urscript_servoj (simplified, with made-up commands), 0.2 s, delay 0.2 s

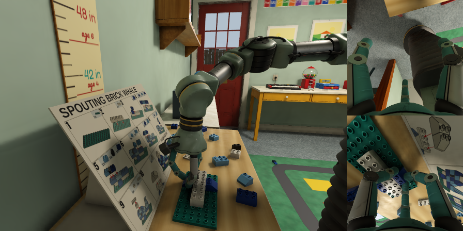R joints 89 10 -117 55 -99 76 -82, 636 -100 28, 7 -1 -100, 25 -97 2, 21, tips 0 -25 147, 5 3 139, -21 13 146. L joints 106 31 -71 124 -110 131 -33, 346 113 325, 0 0 -100, 10 -100 0, 142, tips 0 82 147, 71 -41 147, -71 -41 147. Torso joints 320. Base. Camera 676 350 334, -1 -96 -27, -100 1 0
right: servoj([1.5578, 0.1734, -2.0455, 0.9650, -1.7274, 1.3295, -1.4343])
right: rq_move(218)
right: set_thumb([0.000, -0.025, 0.147])
right: set_index([0.005, 0.003, 0.139])
right: set_middle([-0.021, 0.013, 0.146])
left: servoj([1.8477, 0.5409, -1.2424, 2.1604, -1.9283, 2.2788, -0.5818])
left: rq_move(0)
left: set_thumb([0.000, 0.082, 0.147])
left: set_index([0.071, -0.041, 0.147])
left: set_middle([-0.071, -0.041, 0.147])
set_torso([0.320])
set_base([0.000, 0.000, 0.0000])

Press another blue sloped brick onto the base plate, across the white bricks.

right: servoj([1.5585, 0.1683, -2.0458, 0.9428, -1.7225, 1.3355, -1.4543])
right: rq_move(188)
right: set_thumb([0.000, -0.033, 0.147])
right: set_index([0.020, 0.011, 0.144])
right: set_middle([-0.028, 0.016, 0.146])
left: servoj([1.8484, 0.5407, -1.2396, 2.1639, -1.9269, 2.2796, -0.5784])
set_base([0.000, 0.000, 0.0002])
